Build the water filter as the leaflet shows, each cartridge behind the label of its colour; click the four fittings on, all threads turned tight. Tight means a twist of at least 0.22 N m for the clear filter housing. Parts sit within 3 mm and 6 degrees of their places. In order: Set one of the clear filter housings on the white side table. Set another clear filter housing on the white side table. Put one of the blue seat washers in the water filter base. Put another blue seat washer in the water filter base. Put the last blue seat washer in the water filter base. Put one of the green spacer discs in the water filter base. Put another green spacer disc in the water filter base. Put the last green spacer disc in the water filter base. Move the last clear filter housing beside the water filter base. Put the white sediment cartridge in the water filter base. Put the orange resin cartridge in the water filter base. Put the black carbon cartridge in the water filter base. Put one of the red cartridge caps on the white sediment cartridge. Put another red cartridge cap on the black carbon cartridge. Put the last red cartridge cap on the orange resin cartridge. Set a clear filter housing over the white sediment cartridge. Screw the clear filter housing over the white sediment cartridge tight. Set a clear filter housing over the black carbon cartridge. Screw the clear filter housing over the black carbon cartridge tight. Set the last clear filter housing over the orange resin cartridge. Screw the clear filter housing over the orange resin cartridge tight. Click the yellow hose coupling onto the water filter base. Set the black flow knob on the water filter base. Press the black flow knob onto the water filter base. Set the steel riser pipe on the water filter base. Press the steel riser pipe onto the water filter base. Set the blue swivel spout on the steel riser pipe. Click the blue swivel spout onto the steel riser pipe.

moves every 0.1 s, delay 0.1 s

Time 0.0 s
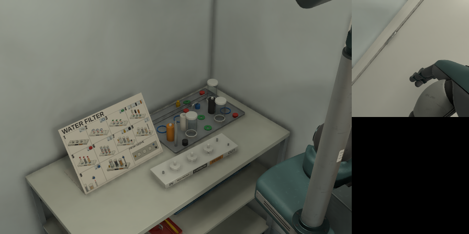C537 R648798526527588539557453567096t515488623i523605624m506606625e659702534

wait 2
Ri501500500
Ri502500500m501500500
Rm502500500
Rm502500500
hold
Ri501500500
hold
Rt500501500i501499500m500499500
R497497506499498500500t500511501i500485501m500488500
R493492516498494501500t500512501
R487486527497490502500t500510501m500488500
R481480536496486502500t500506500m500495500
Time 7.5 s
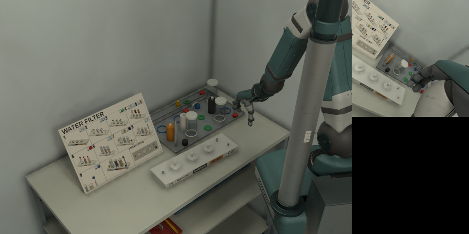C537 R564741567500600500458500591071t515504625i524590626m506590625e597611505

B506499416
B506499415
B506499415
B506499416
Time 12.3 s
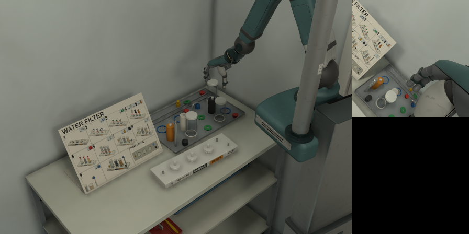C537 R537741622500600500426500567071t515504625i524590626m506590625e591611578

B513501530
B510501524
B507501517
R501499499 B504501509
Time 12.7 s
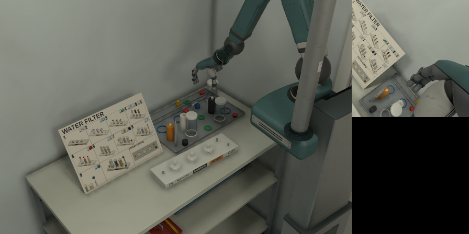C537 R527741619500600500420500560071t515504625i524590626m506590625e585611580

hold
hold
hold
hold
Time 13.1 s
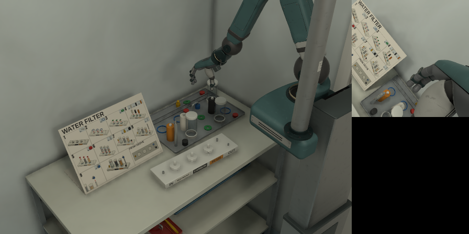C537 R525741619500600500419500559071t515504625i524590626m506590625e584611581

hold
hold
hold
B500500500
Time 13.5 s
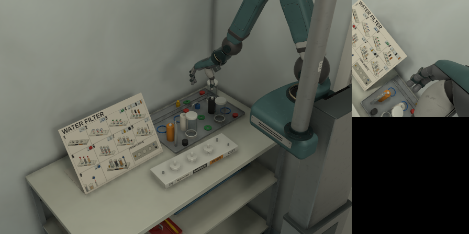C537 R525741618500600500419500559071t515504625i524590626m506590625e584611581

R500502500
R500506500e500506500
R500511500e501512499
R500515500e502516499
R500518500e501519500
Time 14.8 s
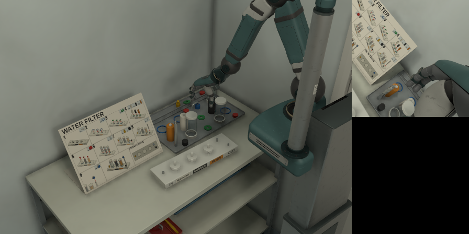C537 R525763618500600500419500559071t515504625i524590626m506590625e583631581

R500521500e500521500
R500521500e500521500
R500520500e501521500
R500520500e501520499
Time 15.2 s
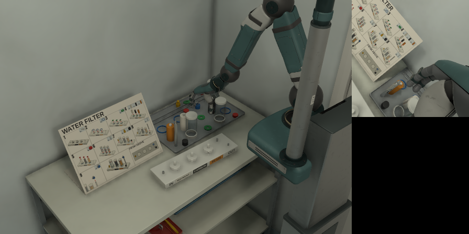C537 R525772618500600500419500559071t515504625i524590626m506590625e582640582

R500521500e500521500
R500521500e500521500
R500521500e500521500
R500520500e501521500
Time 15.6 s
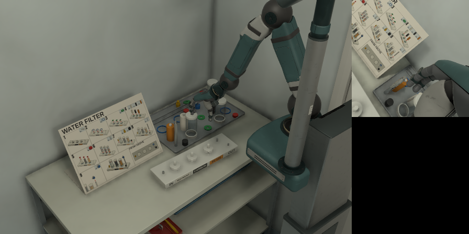C537 R525781618500600500419500559071t515504625i524590626m506590625e582649582

R501521500e500521500
R501520500e501520500
R500520500e500520500
R500520500e500521500
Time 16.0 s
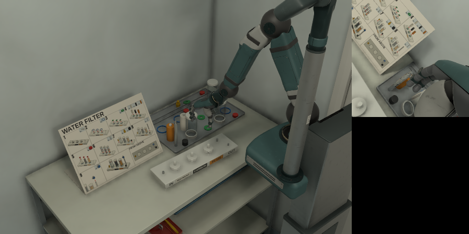C537 R525790618500600500419500559071t515504625i524590626m506590625e583658582

R500521500e500521500
R500521501e500521500
R500521501e500521500
R500521500e501521500
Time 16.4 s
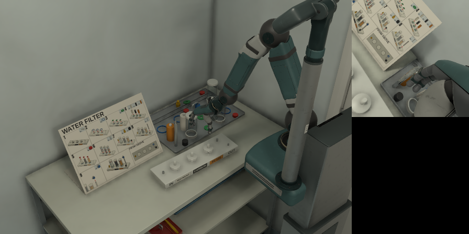C537 R525799618500600500419500559071t515504625i524590626m506590625e582667582

R500521500e501521500
R500521500e500521500
R500520500e501520499
R500517500e504519497
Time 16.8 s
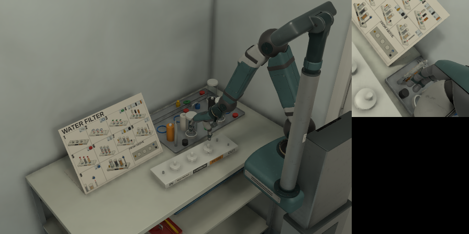C537 R525808618500600500419500559071t515504625i524590626m506590625e583676582

R501512500e505515496
R501507500e503509498
R500503500e500504500
hold
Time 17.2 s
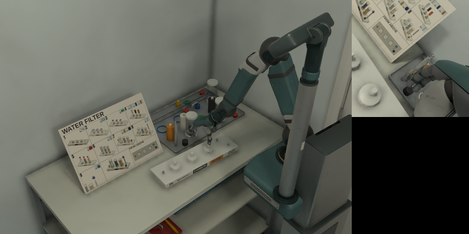C537 R525813618500600500419500559071t515504625i524590626m506590625e584683580

R500501500
hold
hold
R502491506500502500500
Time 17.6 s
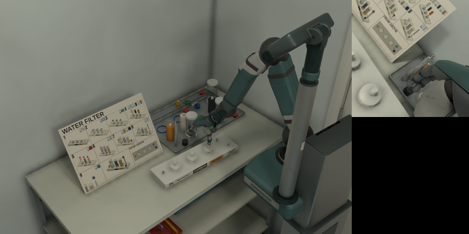C537 R525814618500600500419500559071t515504625i524590626m506590625e584683580

R505482514500504500500
R511481528500508500500
R516485542500511500500
R518489550500512500500
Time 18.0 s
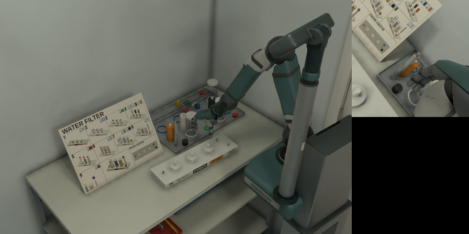C537 R528807626500600500424500565071t515504625i524590626m506590625e589681579

R519491552500512500500
R521493553500512500500
R521494554500512500500
R521494554501511500500
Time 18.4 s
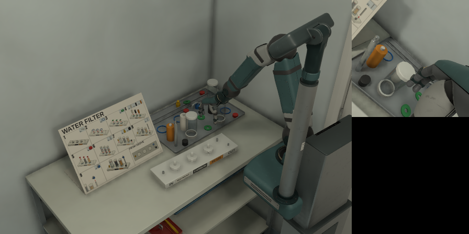C537 R536803648500600500437500578071t515504625i524590626m506590625e592682584

R522494554501510500500
R522494554500510500500
R521495553500510500500
R521496552501509500500
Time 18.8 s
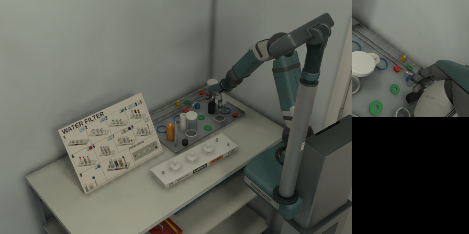C537 R544801670500600499450500587071t515504625i524590626m506590625e593684593

R520499550501508500500
R516506539500506500500
R511511526
R507509512501501500500
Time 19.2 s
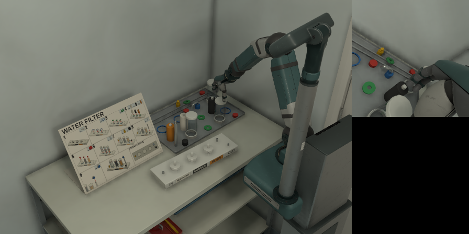C537 R550802688500600499459501591071t515504625i524590626m506590625e593689603

hold
hold
R500500500500500500500
hold
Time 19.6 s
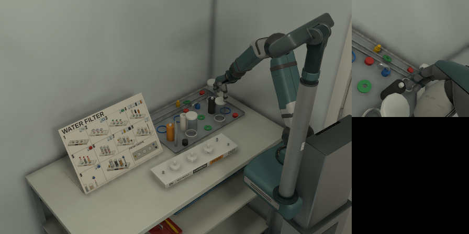C537 R552803690500600500460500592071t515504625i524590626m506590625e593691605

R500501500
R501508500
R501516500
R500521500
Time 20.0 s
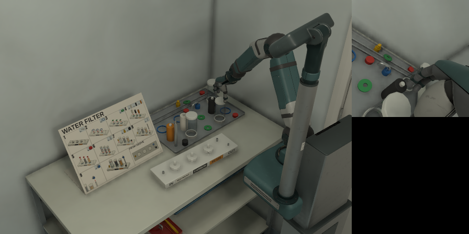C537 R552805690500600500460500592071t515504625i524590626m506590625e593692606

R500519500
R500512499
hold
hold
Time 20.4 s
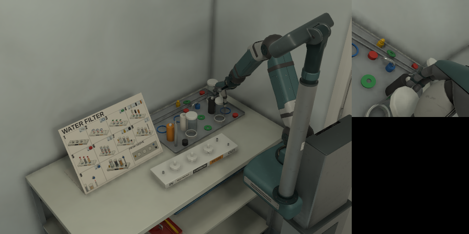C537 R552812690500600500460500592071t515504625i524590626m506590625e591695610

Rt500503500i500496500m500495500
hold
Rt500503500i500496500m500495500
Rt500503500i500496500m500495500
Rt500503500i500496500m500495500
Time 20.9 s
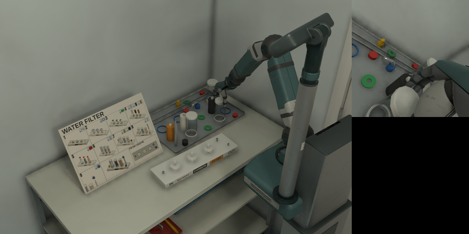C537 R552812690500600500460500592065t515506625i524586626m506586625e591695610

Rt500503500i500496500m500495500
Rt500503500i500496500m500495500
Rt500503500i500495500m500495500
Rt500504500i500495500m500495500
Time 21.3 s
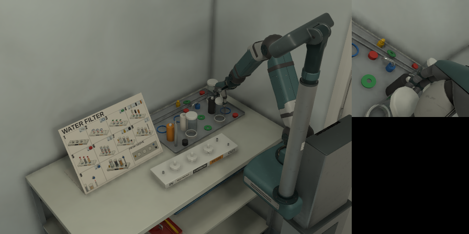C537 R552812690500600500460500592056t515509625i524582626m506580625e591695610

Rt500499500i500495500m500501500
Ri500499500m500499500
Rt500508500i500497500m500496499
Rt501517499i499494499m500492498
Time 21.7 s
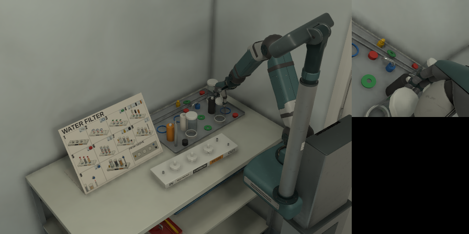C537 R552812690500600500460500592055t515508625i524578626m506579626e591695610

Rt501522497i499491498m500490497
hold
Rt501521497i499489498m500489497
hold
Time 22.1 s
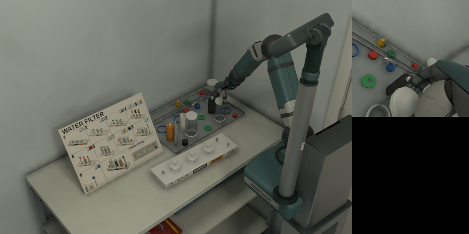C537 R552812690500600500460500592051t516511625i524577625m506577625e591695610

hold
R505489497500501500500
R512480494500502500500
R526479486500504500500
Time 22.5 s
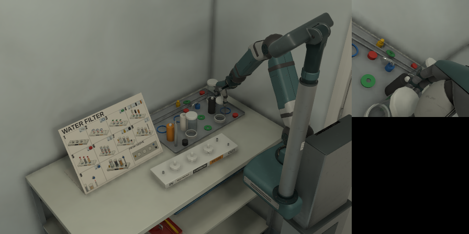C537 R553809689500600500461500592050t516511625i524577625m506577625e592694609

R540485478500506500500
R547492474500507500500
R550498473500508500500
R550502473499509500500
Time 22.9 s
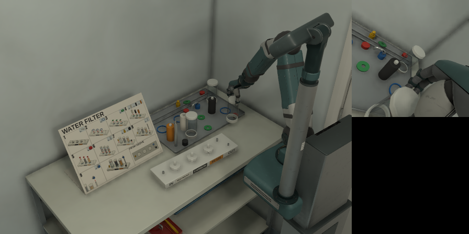C537 R569804680500600501469499595050t516511625i524577625m506577625e599686599

R551503473499510500500
R551504474500510499500
R549506475500510499500
R538511481499509499500
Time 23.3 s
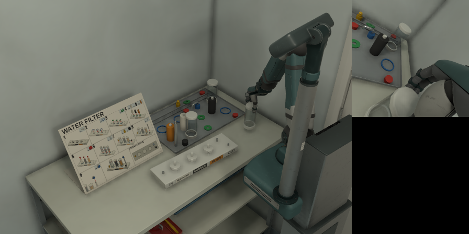C537 R590805668500600501483499599050t516511625i524577625m506577625e607681591

R526514487499506500500
R514510494
R506504498500501499500
hold
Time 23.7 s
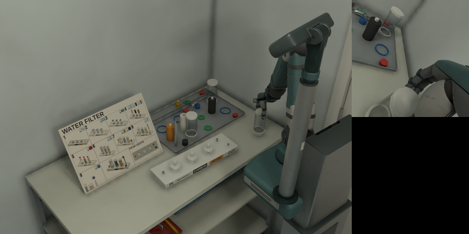C537 R599810663500600500491500600050t516511625i524577625m506577625e610681590

R501500500
hold
hold
R500502501
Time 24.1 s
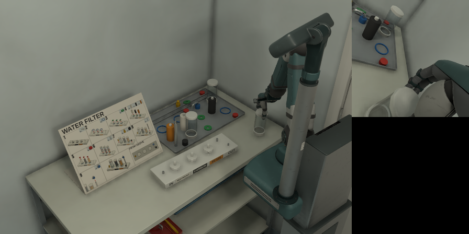C537 R599810663500600500490500600050t516511625i524577625m506577625e610681591

R500505502499499499500
R500507502
R500506502499499499500
R500504501
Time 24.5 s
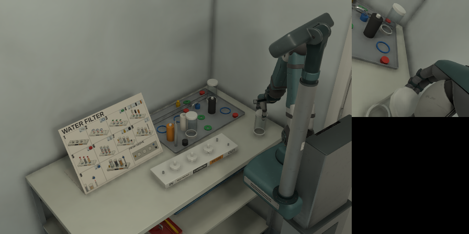C537 R599812664501600499489501599050t516511625i524577625m506577625e609682593

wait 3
Rt500510499i499495499m500495499
Rt500501500i500499500m500499500
Rt500498500i500502500m500502500
Rt500496500i500505500m500504500
Rt500491500i500513500m500513500
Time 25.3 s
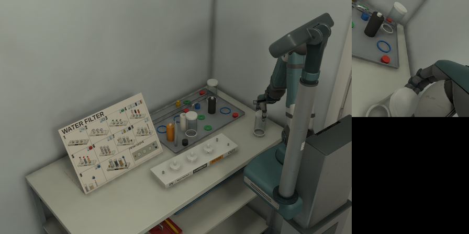C537 R599813664501600498489502599054t515509625i524578625m506579625e609683594

Rt500491500i500512500m500512500
Rt500496500i500508500
Rt500501500m500502500
hold
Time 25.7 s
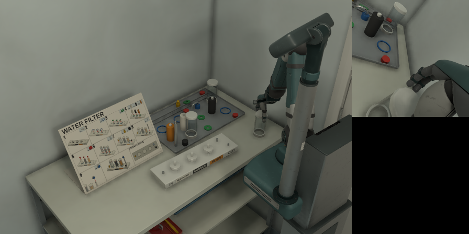C537 R599813664501600498489502599072t515503625i524590625m506590625e609683594

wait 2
R497489500499499500500
R491481501499497500500
R475487501498493500500
R460501502496490500500
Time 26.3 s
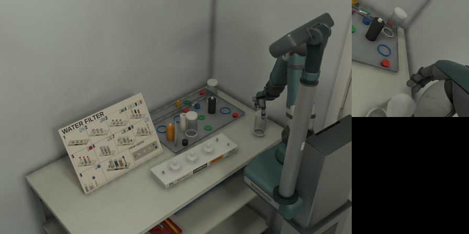C537 R596808664502600498486503599072t515503625i524590625m506590625e609681590

R452514505495489500500
R450522504495489499500
R450525502495489499500
R451525502495490499500
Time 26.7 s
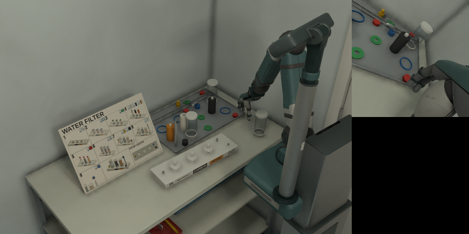C537 R577814666504599491470510595072t515503625i524590625m506590625e602684597

R454525503496491499500
R459524503497492499500
R468522501497494500500
R477518500498496500500
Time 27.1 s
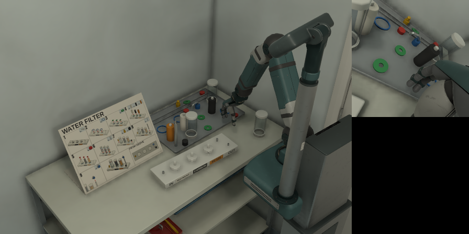C537 R560825667507599485458517589072t515503625i524590625m506590625e592692607

R487510500
R495504499
hold
hold
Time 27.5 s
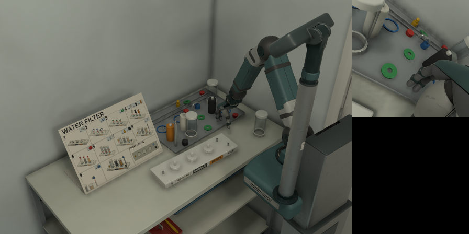C537 R555829667508598484456518588072t515503625i524590625m506590625e588696610

R500507500
R500514500
R500518501
R500517500
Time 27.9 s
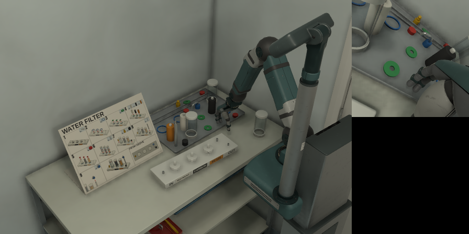C537 R555832667508598484456518588072t515503625i524590625m506590625e587698612

R502512498
R503507495
R504503493
R505501491
